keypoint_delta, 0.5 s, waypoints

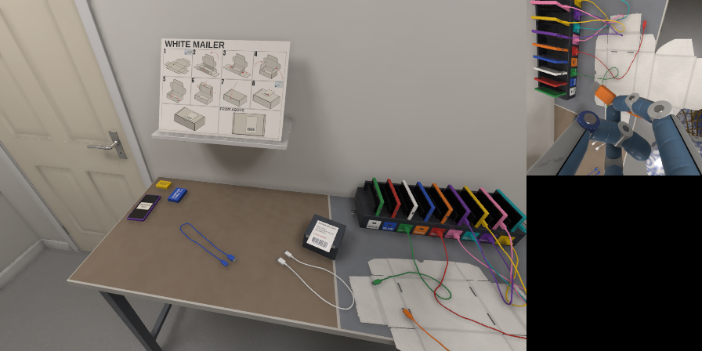R 544 334 209, 22 90 38, -47 44 -77, 11, tips 0 27 99, 7 3 143, -6 2 144. Base. Camera 721, 0 60 80, 100 0 0

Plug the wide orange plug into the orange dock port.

R517657528459501513482493526t500500500i496499498m505500498 B500500500
